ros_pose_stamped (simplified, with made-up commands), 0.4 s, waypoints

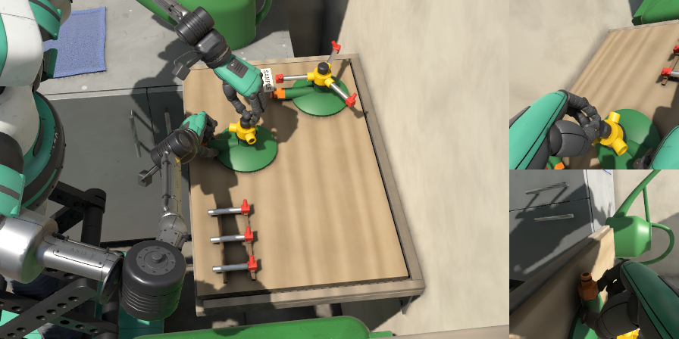R 409 143 40, 63 20 -75, -31 95 -1, 8, tips 21 34 123, 16 70 125, 6 45 62, -10 43 56, -22 42 51. L 474 160 125, 2 -2 -100, -89 45 -3, 0, tips 21 -61 115, 24 -74 126, 5 -60 124, -10 -41 62, -21 -40 56. Base. Camera 436 -788 1191, 4 60 -80, 100 -6 1
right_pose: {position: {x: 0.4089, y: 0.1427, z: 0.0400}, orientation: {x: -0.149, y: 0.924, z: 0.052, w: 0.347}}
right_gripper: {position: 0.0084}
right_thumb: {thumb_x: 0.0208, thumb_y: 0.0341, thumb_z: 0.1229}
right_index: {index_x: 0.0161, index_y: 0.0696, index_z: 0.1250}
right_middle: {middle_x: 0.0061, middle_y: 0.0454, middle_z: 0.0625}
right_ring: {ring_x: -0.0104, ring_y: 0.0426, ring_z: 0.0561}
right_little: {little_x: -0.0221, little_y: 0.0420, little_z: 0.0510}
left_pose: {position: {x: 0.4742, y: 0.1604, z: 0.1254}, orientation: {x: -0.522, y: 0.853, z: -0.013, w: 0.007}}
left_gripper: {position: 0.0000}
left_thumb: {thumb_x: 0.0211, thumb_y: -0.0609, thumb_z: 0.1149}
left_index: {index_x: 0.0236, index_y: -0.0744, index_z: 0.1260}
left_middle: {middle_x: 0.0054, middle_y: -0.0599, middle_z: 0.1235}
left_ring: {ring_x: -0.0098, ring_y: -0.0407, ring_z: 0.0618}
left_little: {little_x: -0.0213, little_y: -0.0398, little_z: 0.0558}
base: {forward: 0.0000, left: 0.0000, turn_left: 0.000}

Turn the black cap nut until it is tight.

right_pose: {position: {x: 0.4146, y: 0.1441, z: 0.0380}, orientation: {x: -0.151, y: 0.923, z: 0.056, w: 0.349}}
right_gripper: {position: 0.0000}
right_thumb: {thumb_x: 0.0139, thumb_y: 0.0491, thumb_z: 0.1179}
right_index: {index_x: 0.0178, index_y: 0.0508, index_z: 0.1195}
right_middle: {middle_x: 0.0061, middle_y: 0.0450, middle_z: 0.0628}
right_ring: {ring_x: -0.0106, ring_y: 0.0428, ring_z: 0.0557}
right_little: {little_x: -0.0217, little_y: 0.0420, little_z: 0.0511}
left_pose: {position: {x: 0.4695, y: 0.1589, z: 0.1185}, orientation: {x: -0.517, y: 0.856, z: 0.000, w: -0.006}}
left_gripper: {position: 0.0400}
left_thumb: {thumb_x: 0.0147, thumb_y: -0.0167, thumb_z: 0.1243}
left_index: {index_x: 0.0237, index_y: -0.0733, index_z: 0.1250}
left_middle: {middle_x: 0.0065, middle_y: -0.0748, middle_z: 0.1251}
left_ring: {ring_x: -0.0099, ring_y: -0.0397, ring_z: 0.0648}
left_little: {little_x: -0.0213, little_y: -0.0398, little_z: 0.0578}
base: {forward: 0.0001, left: -0.0001, turn_left: 0.000}
